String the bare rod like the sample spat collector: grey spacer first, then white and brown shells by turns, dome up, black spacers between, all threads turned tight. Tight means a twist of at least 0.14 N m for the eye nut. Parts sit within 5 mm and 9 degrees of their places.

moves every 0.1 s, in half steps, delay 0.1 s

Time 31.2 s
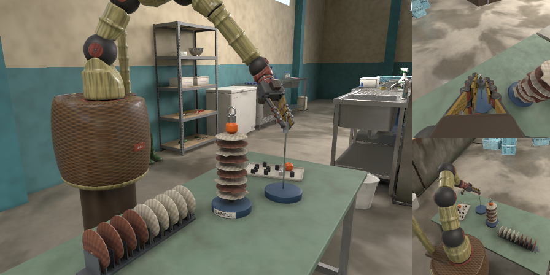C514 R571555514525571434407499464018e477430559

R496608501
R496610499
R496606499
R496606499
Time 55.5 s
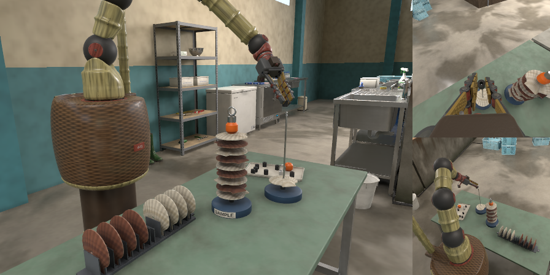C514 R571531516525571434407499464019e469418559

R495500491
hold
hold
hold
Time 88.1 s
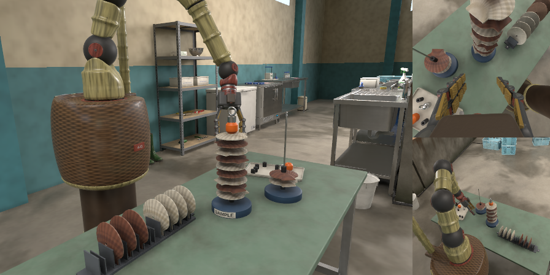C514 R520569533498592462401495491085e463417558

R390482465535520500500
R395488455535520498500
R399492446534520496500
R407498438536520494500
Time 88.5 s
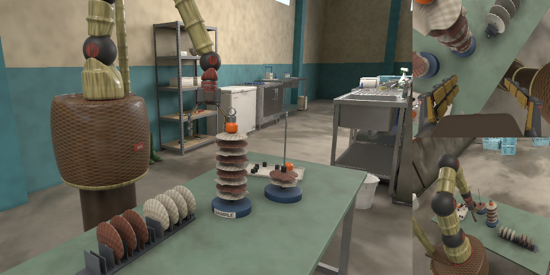C514 R497566527494599486400495503119e451406546

R411502432535518492500
R419506423532518489500e459504402
R425512420532518487500e458514400
R431516414528518483500
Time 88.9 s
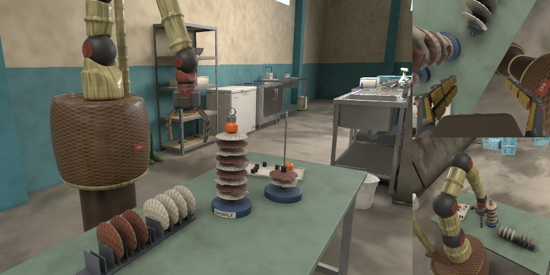C514 R480567513500599511401499515120e442403528

R438522410528518481500
R447522403525518480500
R453526403524518481500
R458528400521518479500
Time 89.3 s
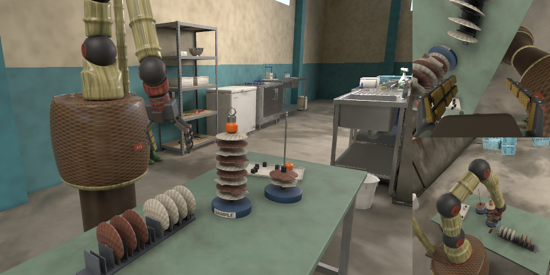C514 R467571494516594531404507529120e431411507

R463530400519518478500
R468532399514520477500
R474532397512520478500
R477532400510520478500
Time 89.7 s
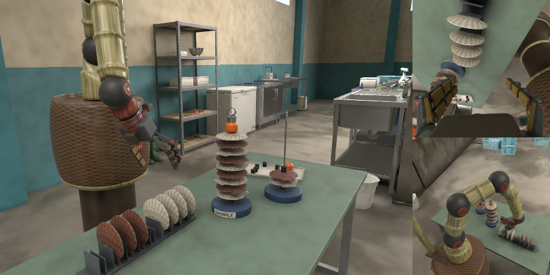C514 R459579470537583541412517544120e417428482

R481530408510520478500
R484524432508516483500
R491514455503510489500
R496504480
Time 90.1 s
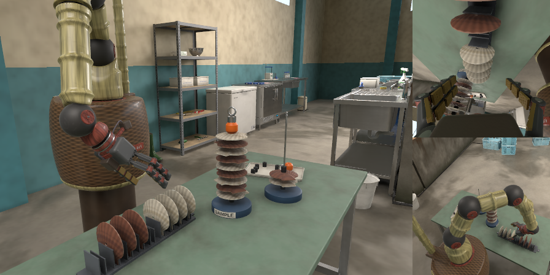C514 R456584453552574543420524555120e410440472

R499498498499502498500
hold
hold
hold
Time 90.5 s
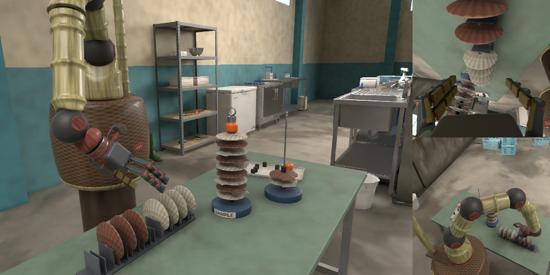C514 R455585451554573542422526557120e409442470

hold
hold
R502496506
R504498507
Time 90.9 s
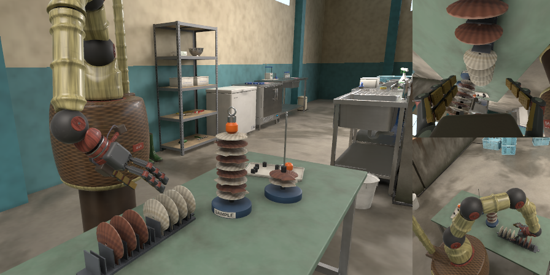C514 R455585451554573542422526557120e409442470

hold
hold
hold
R502508501
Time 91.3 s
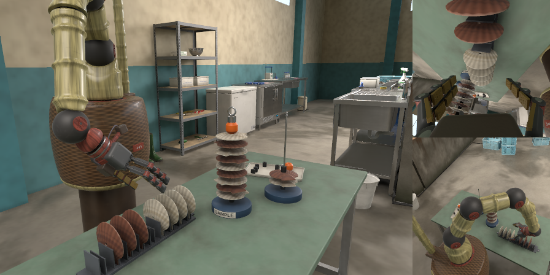C514 R456585451554573542422526557120e409442470

R506524498500500500496
R513552496
R518574491
R520582490
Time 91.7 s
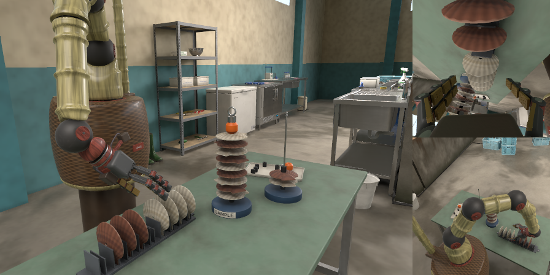C514 R458593450554573542422525557120e410447468

R516574489
R511554495
R506532498
R502512499
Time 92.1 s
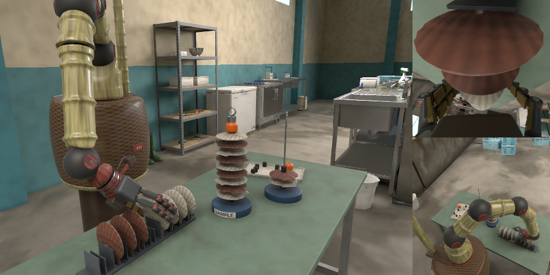C514 R461607448554572543422525557116e413462463

hold
R500498500498502501500
R501496502498502501478
hold
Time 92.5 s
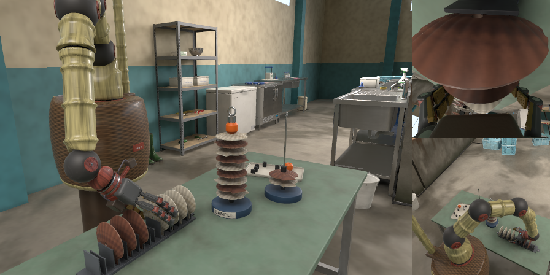C514 R461609448554573541422526557116e414463463

hold
hold
hold
hold
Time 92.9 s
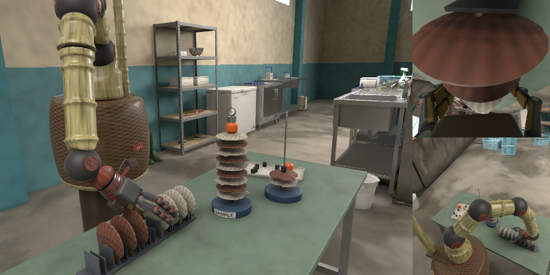C514 R462608448554573541422526557113e414463463

hold
hold
hold
hold
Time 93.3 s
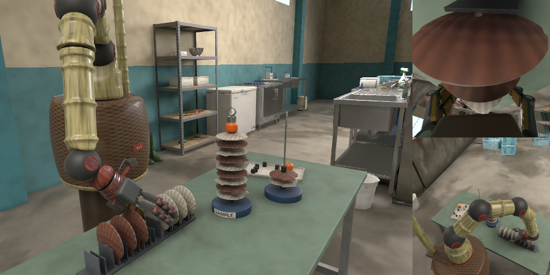C514 R461608448554573541422526557103e414463463

R499480502
R501460502
R500426500
R499400502
R499382502
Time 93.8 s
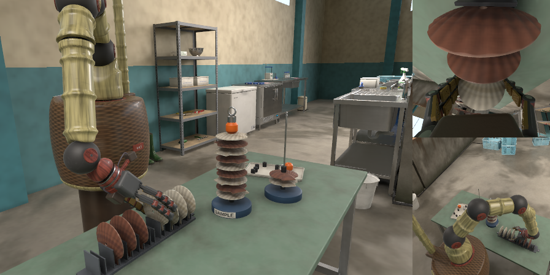C514 R462602448555573541422526558103e413456465

R501378504
R512378499498496501500
R524382497492494502500
R546390495485492504500
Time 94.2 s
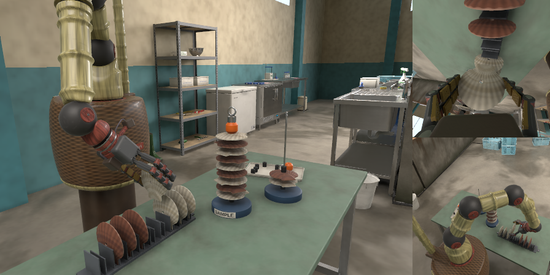C514 R463575447554575539422527556103e413432476

R563402496479490506500
R582414495473486508500
R590424495469486509500
R594428495465486510500
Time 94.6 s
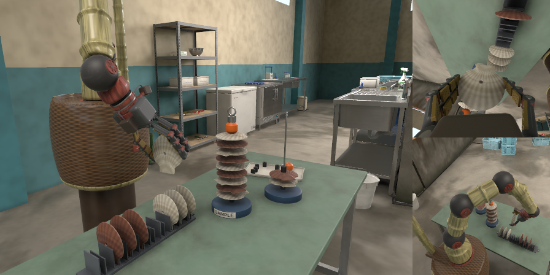C514 R474558446548582532417530547103e419420486

R595428497465486508500
R594430502465484508500
R595432506467486508500
R597434511465486508500
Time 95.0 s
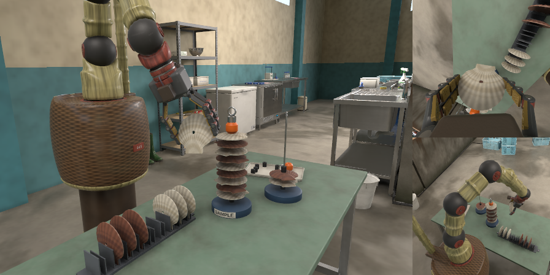C514 R494545446540590516411534530103e427409500

R599438517465486508500
R601440525465484510500
R601444531465486510500
R599450540465486508500
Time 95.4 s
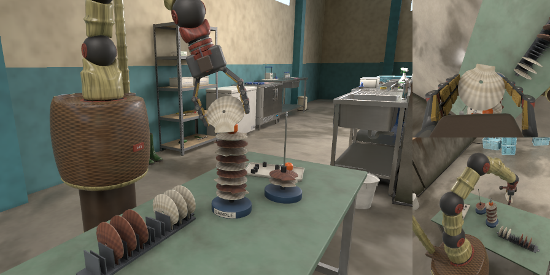C514 R517531450532595494406532510103e437401515

R596458551465484508500
R589468564463484509500
R583478572464484511500
R576488582464486511500
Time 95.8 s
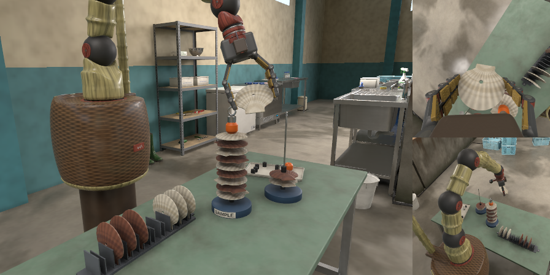C514 R535524459528593476404527495103e443400523

R569498588463486509500
R557510596463484509500
R546518599465484510500
R535526600465484510500
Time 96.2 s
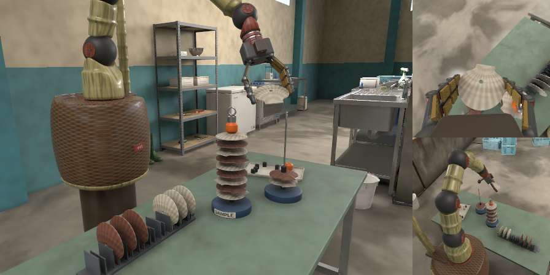C514 R550524477525586455404517479103e451403536

R531534599467486508500
R537536598471488506500
R548530592477490507500
R560524576485492504500
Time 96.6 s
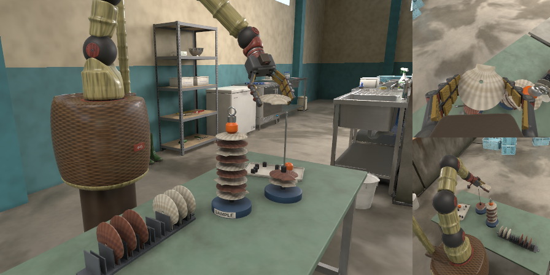C514 R557531498525575439405505468103e459412549

R561516559492494502500
R548506536
R529498521
R514496511
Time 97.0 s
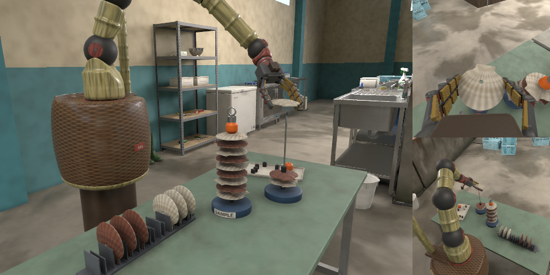C514 R571536512525571434407499464103e470421557

R504496507499500498500
R501498502
hold
hold
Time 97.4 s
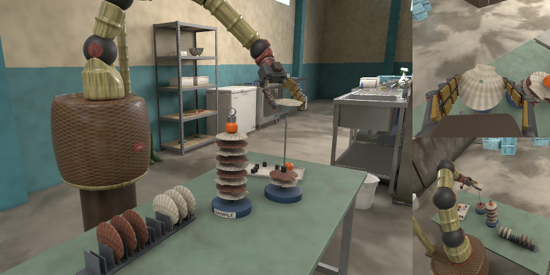C514 R572535513525571434407500464103e471422558

hold
hold
hold
hold
R495496497
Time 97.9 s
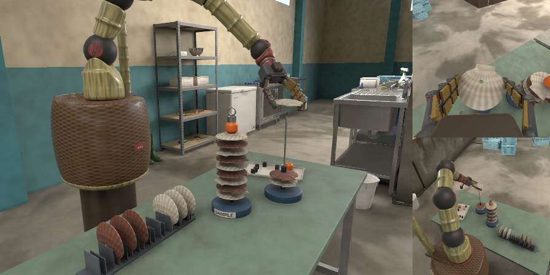C514 R572535513525571434407500464103e471422558

R493494496
hold
hold
hold
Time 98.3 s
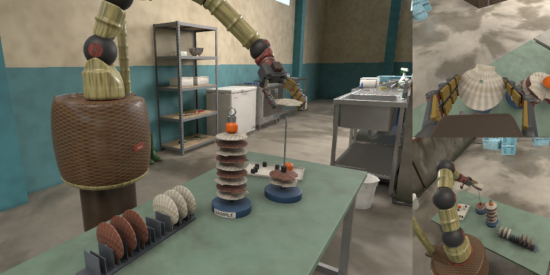C514 R572535513525571434407500464103e470422558

hold
R498512499
R496530499
R494544500
R496542501
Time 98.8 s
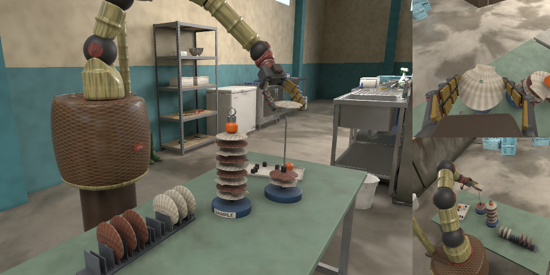C514 R572538512525571434407499464103e472423558

R498534499
R496522499
R496508499
R496500499
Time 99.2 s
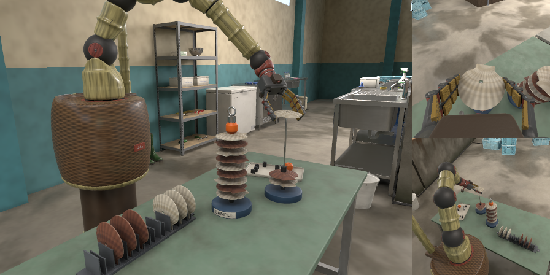C514 R572546513525571434407500464103e474428558

hold
hold
R498512499
R498532499
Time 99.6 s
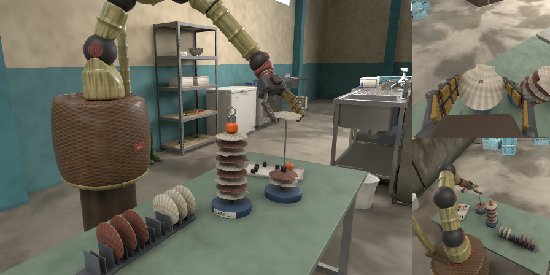C514 R572547513525571434407500464103e474428558

R496566499
R498588501
R494606500
R496608501
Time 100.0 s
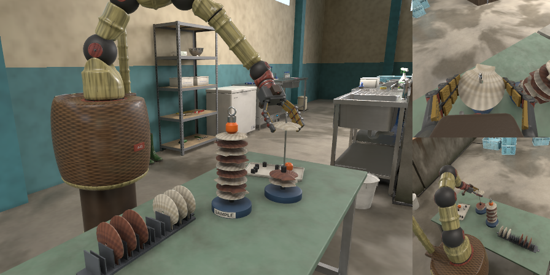C514 R572562513525571434407499464103e480441558

R496608501
R494608500
R496598499
R496582499
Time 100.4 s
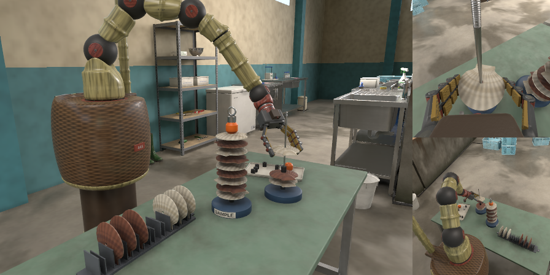C514 R572582513525571433407499464103e485454558

R496558501
R496536501500498500514
R496514501
hold
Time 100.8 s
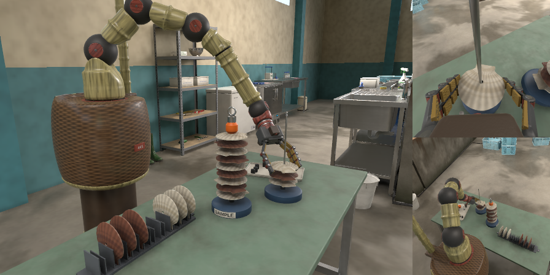C514 R572596513525570434407499464103e488465558

hold
hold
hold
R498496499
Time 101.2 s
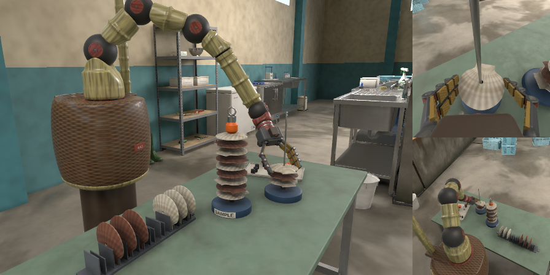C514 R572597513525570434407499464113e488466558

hold
hold
hold
R493488510
R488478524
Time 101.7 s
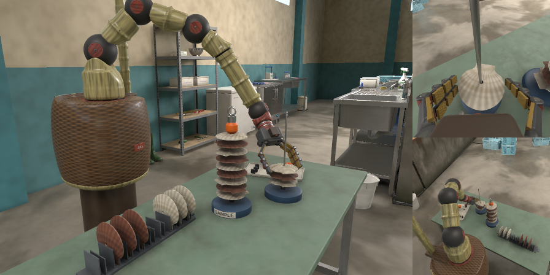C514 R572597513525570434407499464118e488466558

R479464550
R471454571
R467452587
R469458594500502500460
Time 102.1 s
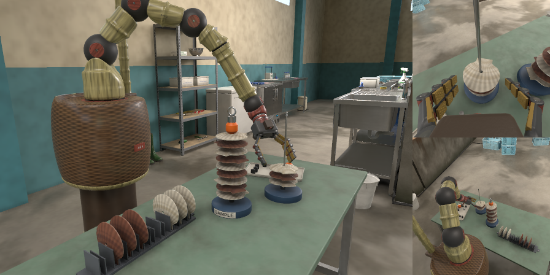C514 R567590524526570434407499463118e485459563

R475480601500502500460
R483500605501502502460
R485518606
R489522605
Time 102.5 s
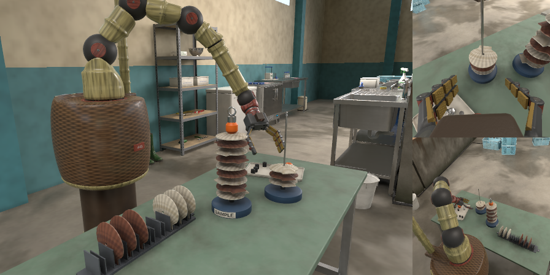C514 R563587545525570433407499464118e482455575

R489522605
R486522604
R486522604502500499460
R488522603502500499460
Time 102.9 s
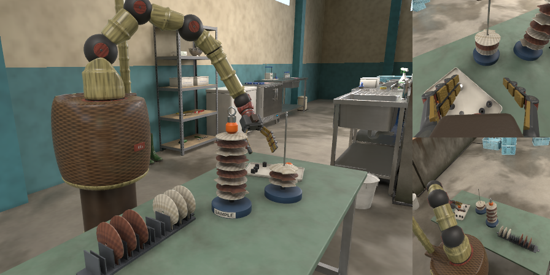C514 R561593567524570433406499465106e481461588

R490522601500500500460
R490520595500500500460
R491516569502500499460
R494506543502500499460
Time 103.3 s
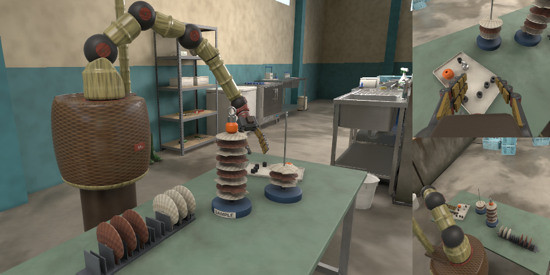C514 R559598587524570433406499465070e480469600

R495502518502500499465
hold
R498496499
hold
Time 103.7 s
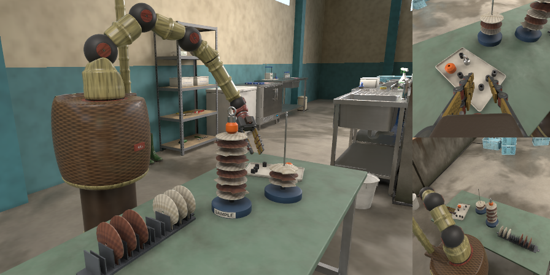C514 R558599591524571434406499465034e479471604

hold
R498512494
R501530489
R502556485
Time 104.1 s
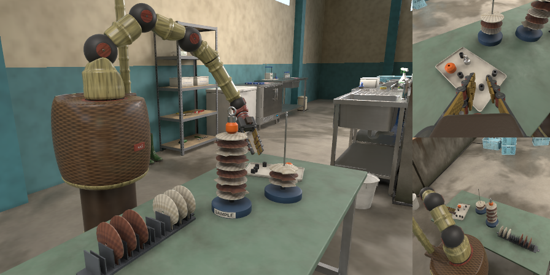C514 R558601591524571434406499465030e480472603

R506564486
R499558490
R499536496
R496512501
